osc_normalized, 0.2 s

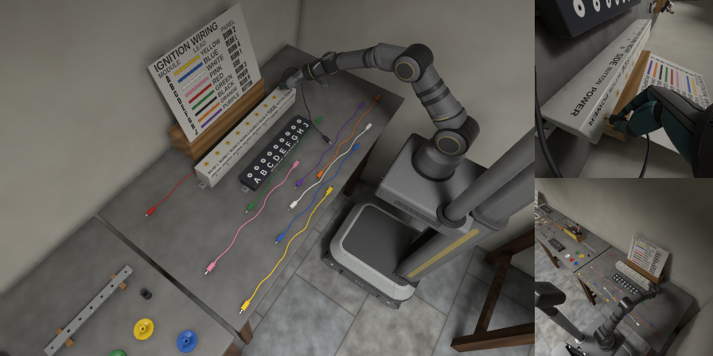R 693 10 963, 71 -18 -68, 25 97 1, 0, tips 11 31 104, 13 50 105, 5 38 53. Base. Camera 159 859 1873, 30 -43 -85, -81 -59 1

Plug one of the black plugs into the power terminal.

[-0.005, -0.001, -0.021, 0.000, -0.006, 0.001, 1.00, 0.000, 0.000, 0.000, 0.000, 0.000, 0.000, 0.000, 0.000, 0.000, 0.000, 0.000, 0.000]
